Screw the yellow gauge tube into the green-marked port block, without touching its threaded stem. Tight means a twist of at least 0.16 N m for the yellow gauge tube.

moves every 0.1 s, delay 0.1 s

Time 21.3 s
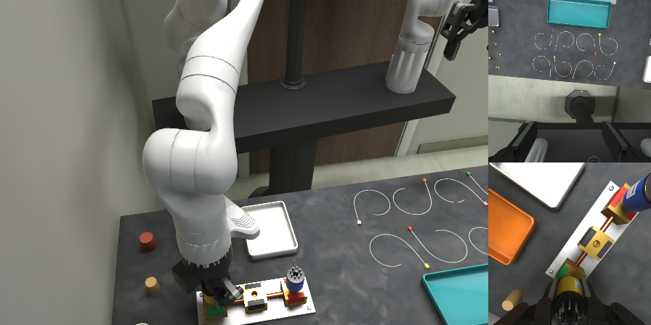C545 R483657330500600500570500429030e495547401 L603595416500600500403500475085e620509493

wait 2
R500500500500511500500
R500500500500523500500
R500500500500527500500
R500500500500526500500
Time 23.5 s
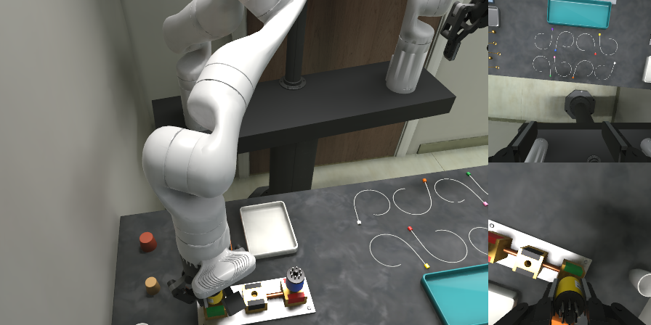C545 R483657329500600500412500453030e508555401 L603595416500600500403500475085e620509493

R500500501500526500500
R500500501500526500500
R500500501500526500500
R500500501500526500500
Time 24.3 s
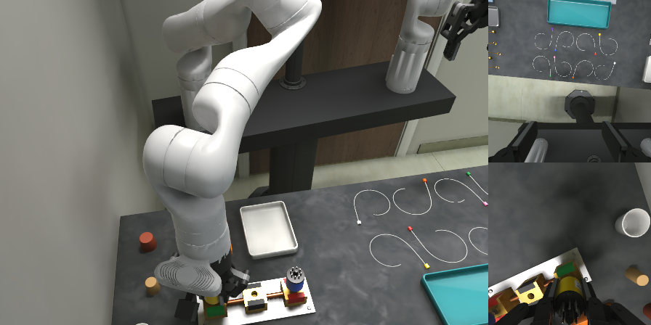C545 R483657329500600500405500532030e513561400 L603595416500600500403500475085e620509493

R501500501500526500500
R501500501500526500500
R501500501500526500500
R501500501500526500500
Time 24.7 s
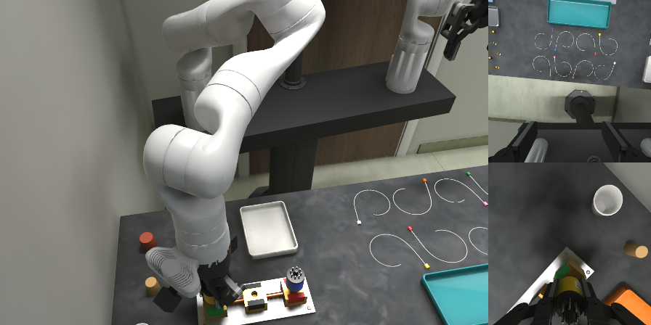C545 R483657329500600500426500567030e515563400 L603595416500600500403500475085e620509493

R501500501500526500500
R501500501500526500500e505509499
R501500501500526500500
R501500501500526500500
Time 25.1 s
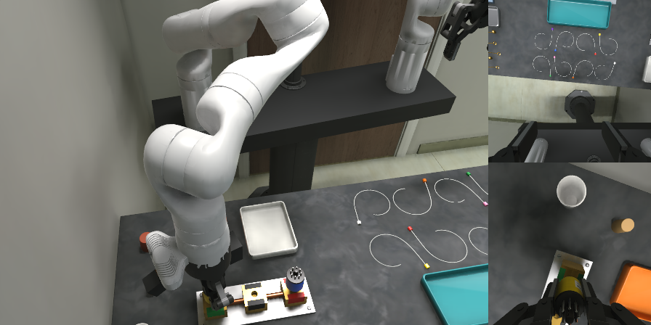C545 R482657329500600500458500591030e517566400 L603595416500600500403500475085e620509493

R501500501500526499500
R501500501500526499500
R502500501500526500500
R502500500500526500500
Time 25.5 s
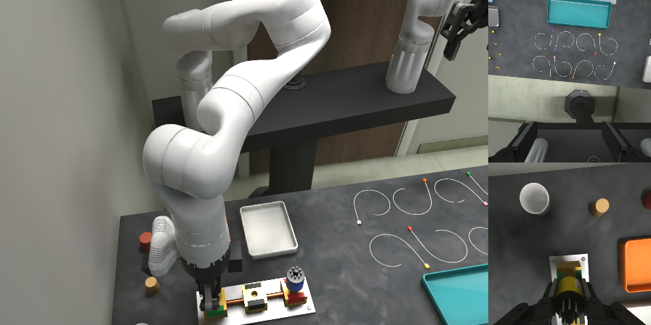C545 R482657329500600500497500600030e518568399 L603595416500600500403500475085e620509493

R502500500500526500500
R501500500500526500500
R501500500500526500500
R501500500500526500500e504508499
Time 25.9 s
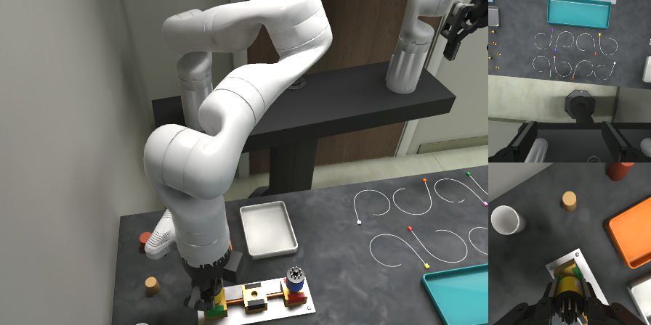C545 R482657330500600500537500593030e519571399 L603595416500600500403500475085e620509493

R501500500500526500500e504508499
R501500500500526500500e503506499
R501500500500526500500e502505499
R501500500500526500500e502505499
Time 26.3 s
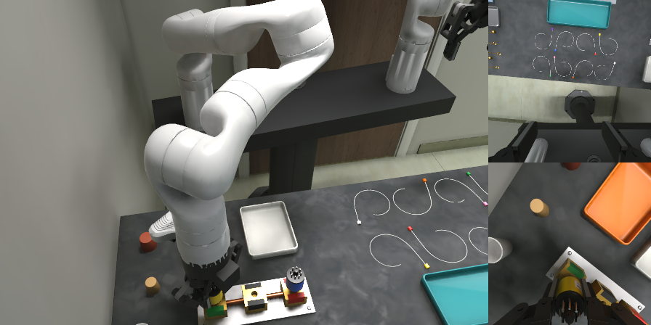C545 R483657330500600500571500571030e521574398 L603595416500600500403500475085e620509493

R501500500500527500500e502505499
R501500500500526500500e502505499
R501500500500526500500e502505499
R501500500500526500500e502505499
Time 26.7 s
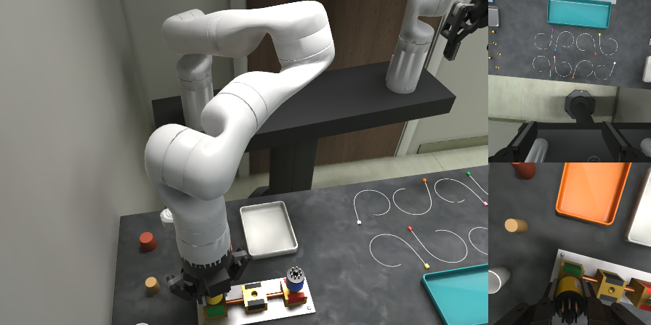C545 R483657330500600500593500537030e521576398 L603595416500600500403500475085e620509493

R501500500500526500500
R501500500500526500500
R501500500500527500500
R501500500500525500500
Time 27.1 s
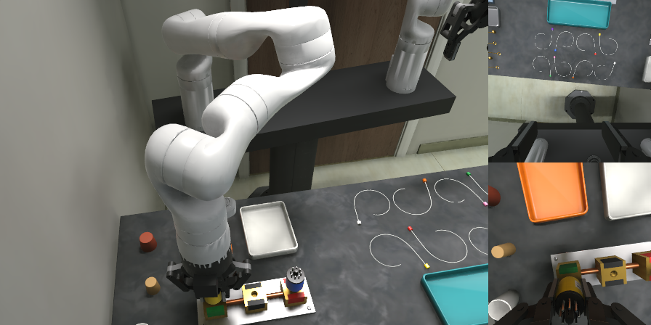C545 R483657330500600500600500497030e522578398 L603595416500600500403500475085e620509493

R500500500500515500500
hold
hold
R500500500500499500513
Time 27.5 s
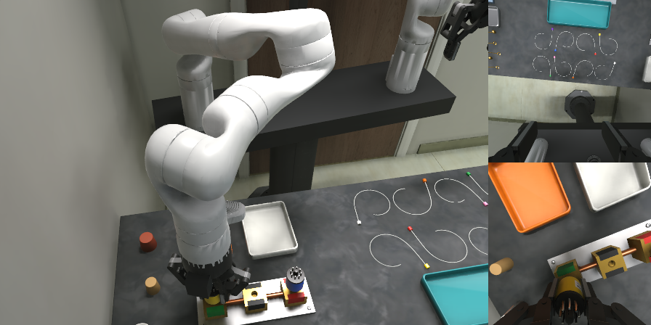C545 R483657330500600500598500478030e522579397 L603595416500600500403500475085e620509493

hold
hold
hold
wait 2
R499500499500499500500
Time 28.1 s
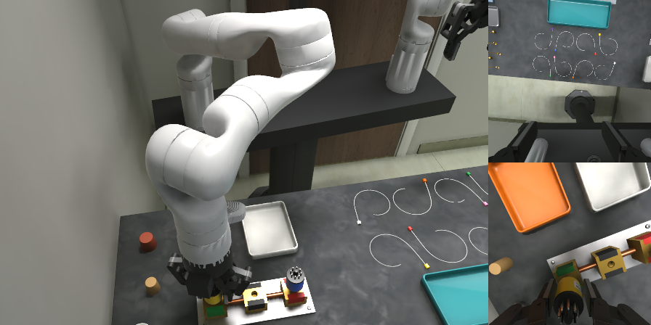C545 R483657330500600500598500479043e522578398 L603595416500600500403500475085e620509493

R499500500500489500500
R499500500500479500500
R500500500500474500500e500498501
R500500500500473500500e500498501
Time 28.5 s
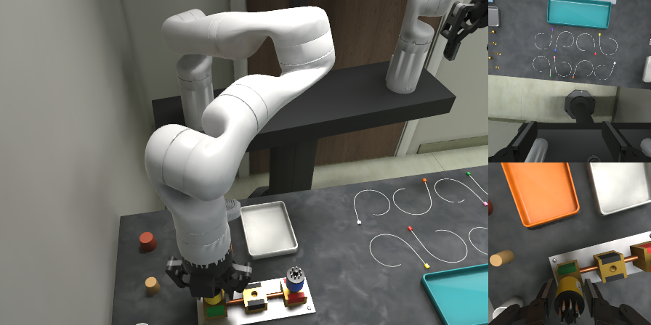C545 R483657330500600500600500495044e522577398 L603595416500600500403500475085e620509493

R500500500500474500500e499497501
R500500500500474500500
R500500500500474500500
R500500500500474500500
